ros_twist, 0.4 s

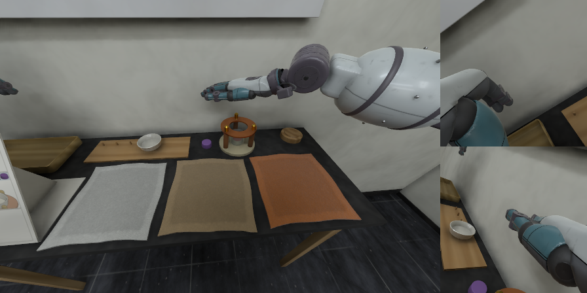R 702 -77 153, 15 31 -94, 63 70 33, 32, tips 78 125 93, 37 171 126, 6 183 132. L 659 557 259, 0 0 -100, -100 0 0, 119, tips 21 13 152, 30 -130 154, 6 -130 154. Base. Head -5 42. Camera 261 -7 414, 74 -6 -67, -9 -100 0

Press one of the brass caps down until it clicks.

right_twist: {linear: {x: 0.000, y: 0.000, z: 0.000}, angular: {x: 0.00, y: 0.00, z: 0.00}}
right_gripper: {position: 0.000}
right_thumb: {thumb_x: -0.043, thumb_y: -0.113, thumb_z: 0.047}
right_index: {index_x: -0.029, index_y: -0.260, index_z: 0.079}
right_middle: {middle_x: 0.003, middle_y: -0.314, middle_z: -0.037}
left_twist: {linear: {x: 0.000, y: 0.000, z: 0.000}, angular: {x: 0.00, y: 0.00, z: 0.00}}
left_gripper: {position: 0.119}
left_thumb: {thumb_x: 0.000, thumb_y: 0.000, thumb_z: 0.000}
left_index: {index_x: 0.000, index_y: 0.000, index_z: 0.000}
left_middle: {middle_x: 0.000, middle_y: 0.000, middle_z: 0.000}
cmd_vel: {linear: {x: 0.000, y: 0.000}, angular: {z: 0.000}}
head: {pan: 0.00, tilt: 0.00}
